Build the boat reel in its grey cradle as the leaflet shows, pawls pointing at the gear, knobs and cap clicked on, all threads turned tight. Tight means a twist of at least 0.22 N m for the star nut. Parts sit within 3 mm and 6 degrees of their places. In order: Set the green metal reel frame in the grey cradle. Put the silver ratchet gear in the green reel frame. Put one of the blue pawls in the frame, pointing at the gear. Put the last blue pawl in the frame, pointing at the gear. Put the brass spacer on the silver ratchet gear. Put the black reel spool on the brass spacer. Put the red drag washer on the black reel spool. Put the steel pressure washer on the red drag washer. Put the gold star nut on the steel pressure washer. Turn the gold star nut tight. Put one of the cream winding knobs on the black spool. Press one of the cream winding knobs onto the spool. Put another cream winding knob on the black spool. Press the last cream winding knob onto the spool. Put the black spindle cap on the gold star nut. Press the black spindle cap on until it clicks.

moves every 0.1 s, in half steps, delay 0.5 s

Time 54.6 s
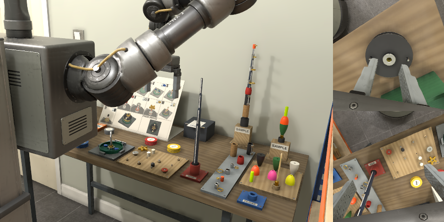C518 R499566490500600499422500563110e542485445 L349629589500600500471500596036e304531560

L502536498e500532504
L502542498e500538504
L500532500
L500516500
hold
hold
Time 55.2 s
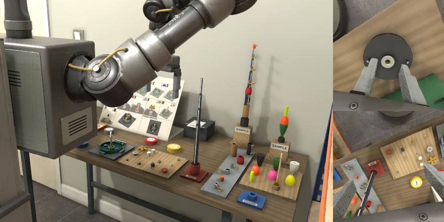C518 R500566489500600500422500563110e542485445 L349633589500600500471500596036e304534561

L500500500
L500502500500500500464
hold
hold
hold
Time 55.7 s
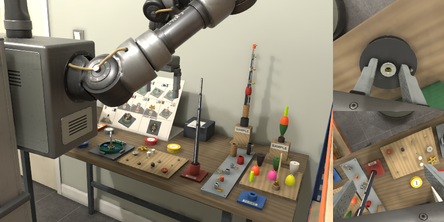C518 R500566489500600499422500563110e542485445 L349637589500600500471500596036e304537561

hold
L500498500
hold
hold
hold
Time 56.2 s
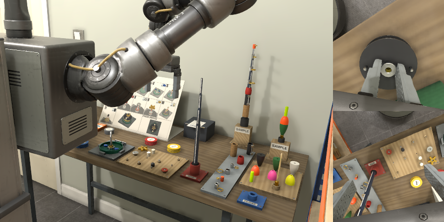C518 R500566490500600499422500563110e542485445 L349637589500600500471500596023e304537561

hold
hold
L500498500
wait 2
L500480498
L504462496
L520446482500508500500
L540442466500516500500
L560444450500524500500
L570452442500528500500e534464514
L574456438500530500500
L574456436498530500500
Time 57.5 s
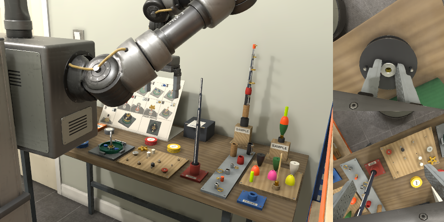C518 R499566490500600499422500563110e542485445 L351631587500600500472500596023e303534561

L574456436498530500500
L574458436498530500500
L574458438500528500500
L572458440500528500500e578450512
L558466448498524500500e568444504
